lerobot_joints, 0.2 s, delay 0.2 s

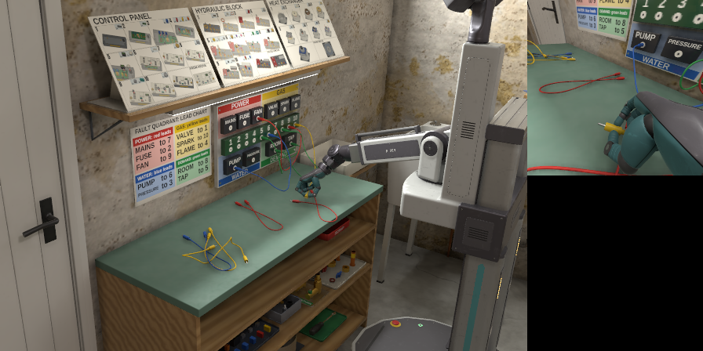R joints 16 70 37 48 -60 -44, 585 5 39, -17 46 -87, 95 30 -3, 0, tips 18 36 105, 19 58 104, 7 32 70, -8 28 64, -17 31 56. Torso joints 688. Base. Camera -425 2015 1027, 48 -79 -37, -85 -53 2
{"j1.pos": 15.8, "j2.pos": 69.9, "j3.pos": 37.5, "j4.pos": 48.0, "j5.pos": -59.8, "j6.pos": -44.2, "grip.pos": 0, "thumb_x.pos": 17.9, "thumb_y.pos": 35.9, "thumb_z.pos": 105.2, "index_x.pos": 19.0, "index_y.pos": 57.8, "index_z.pos": 103.7, "middle_x.pos": 6.6, "middle_y.pos": 32.4, "middle_z.pos": 69.8, "ring_x.pos": -7.6, "ring_y.pos": 28.3, "ring_z.pos": 64.0, "little_x.pos": -16.8, "little_y.pos": 30.8, "little_z.pos": 56.3, "t1.pos": 687.6, "forward.pos": 0.0, "left.pos": 0.0, "turn_left.pos": 0.0}

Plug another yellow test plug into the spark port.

{"j1.pos": 17.4, "j2.pos": 77.6, "j3.pos": 15.7, "j4.pos": 39.5, "j5.pos": -53.4, "j6.pos": -26.3, "grip.pos": 1, "thumb_x.pos": 17.9, "thumb_y.pos": 40.5, "thumb_z.pos": 101.5, "index_x.pos": 20.2, "index_y.pos": 51.6, "index_z.pos": 100.8, "middle_x.pos": 6.6, "middle_y.pos": 32.4, "middle_z.pos": 72.8, "ring_x.pos": -8.6, "ring_y.pos": 29.2, "ring_z.pos": 63.5, "little_x.pos": -16.3, "little_y.pos": 30.8, "little_z.pos": 58.8, "t1.pos": 687.6, "forward.pos": 0.0, "left.pos": 0.0, "turn_left.pos": 0.0}
